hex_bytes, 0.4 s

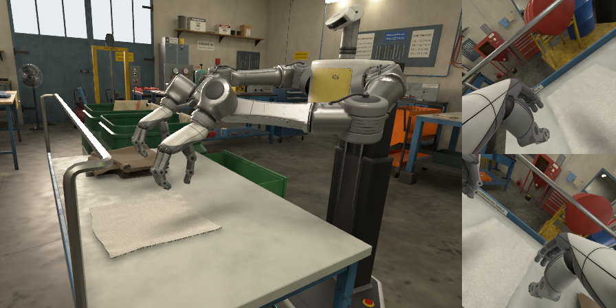R -244 265 961, -1 100 -1, -81 -2 -59, 43, tips 14 21 134, 25 80 135, 6 80 135, -11 81 131. L -127 268 714, -1 100 0, 84 0 53, 43, tips 14 -21 134, 25 -80 135, 7 -81 135, -11 -81 131. Base. Camera 1236, 1 26 96, 100 -4 0

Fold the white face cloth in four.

9059AD8427EA7F28A59698008008008008008008008008008008008009017797FF8457FC80895B800800800800800800800800800800800800800800800
